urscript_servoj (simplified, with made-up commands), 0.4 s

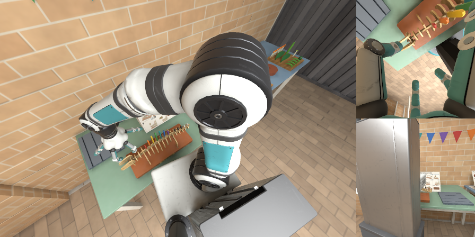R joints -48 4 125 0 51 -143, 326 301 321, -1 0 -100, -98 -20 1, 89, tips 0 -53 146, 113 -37 129, 31 42 147, -31 42 147, -113 -37 129. Torso joints 759. Base. Camera 6 159 913, 51 -23 -83, -41 -91 0
servoj([-0.8420, 0.0635, 2.1837, 0.0068, 0.8966, -2.5011])
rq_move(111)
set_thumb([0.000, -0.053, 0.146])
set_index([0.113, -0.037, 0.129])
set_middle([0.031, 0.042, 0.147])
set_ring([-0.031, 0.042, 0.147])
set_little([-0.113, -0.037, 0.129])
set_torso([0.759])
set_base([0.000, 0.000, 0.0000])

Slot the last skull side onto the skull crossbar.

halt
